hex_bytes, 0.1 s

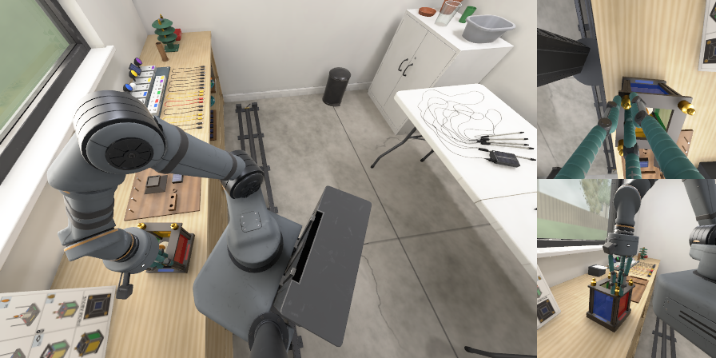R -331 666 105, 1 100 1, -68 1 -74, 20. Base. Camera 839, 0 85 53, 100 0 0

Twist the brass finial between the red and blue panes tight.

800800800801808ABBFFB800800800
